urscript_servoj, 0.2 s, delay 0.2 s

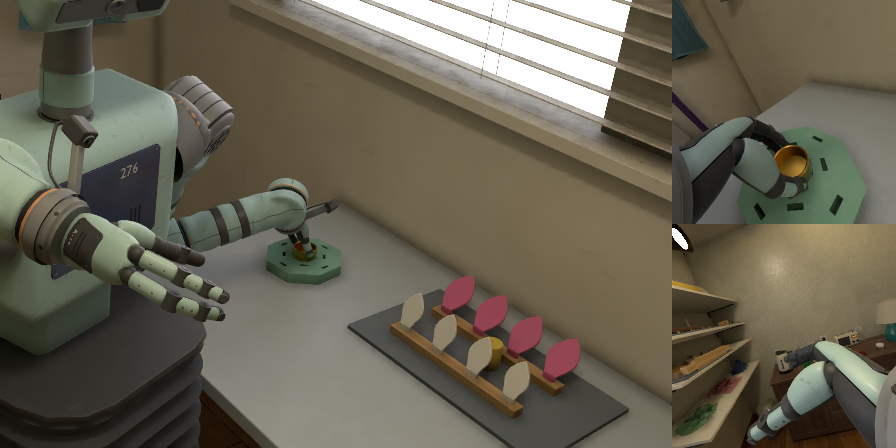R joints -2 107 37 136 70 -59 155, 441 -254 534, 67 64 -38, 73 -66 17, 81, tips 13 -10 103, 18 89 104, 3 90 105. L joints -25 -1 57 120 17 -96 125, 13 621 41, 25 35 -90, 81 -58 0, 41, tips 13 -12 104, 17 -66 105, 4 -66 105. Torso joints 284. Base. Camera 852 -786 937, -43 78 -46, 85 52 9
servoj([-0.0410, 1.8744, 0.6502, 2.3763, 1.2199, -1.0276, 2.7129]) # right
rq_move(0) # right
set_thumb([0.013, -0.010, 0.103]) # right
set_index([0.018, 0.089, 0.104]) # right
set_middle([0.003, 0.090, 0.105]) # right
servoj([-0.4427, -0.0177, 1.0033, 2.1003, 0.2964, -1.6675, 2.1871]) # left
rq_move(124) # left
set_thumb([0.013, -0.012, 0.104]) # left
set_index([0.017, -0.066, 0.105]) # left
set_middle([0.004, -0.066, 0.105]) # left
set_torso([0.284])
set_base([0.000, 0.000, 0.0000])

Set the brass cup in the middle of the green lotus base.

servoj([-0.0409, 1.8761, 0.6500, 2.3763, 1.2195, -1.0274, 2.7146]) # right
servoj([-0.4427, -0.0192, 0.9989, 2.0914, 0.2879, -1.6555, 2.1874]) # left
rq_move(127) # left
set_thumb([0.013, -0.011, 0.104]) # left
set_index([0.018, -0.067, 0.105]) # left
set_middle([0.004, -0.067, 0.105]) # left
set_base([0.000, 0.000, -0.0004])
